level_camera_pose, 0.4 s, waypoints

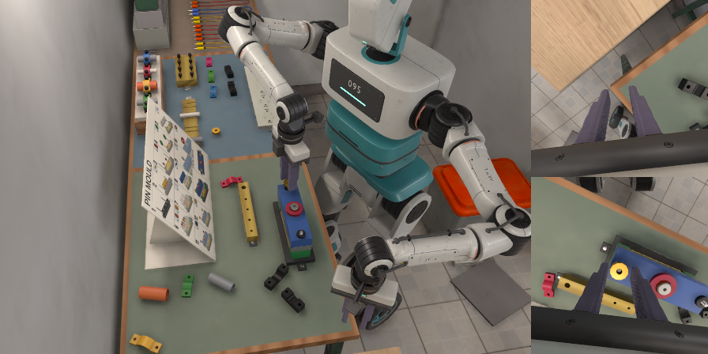R 65 980 908, 0 100 0, 42 0 -91, 36. L 207 1022 512, 0 100 0, -94 0 35, 31. Base. Camera 1110, 0 73 69, 100 0 0
R516745477500600500542500409036 L552755378500600500406500535031 B500500500

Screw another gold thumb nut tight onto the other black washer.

R511740485500600500553500415036 L552755378500600500406500534031
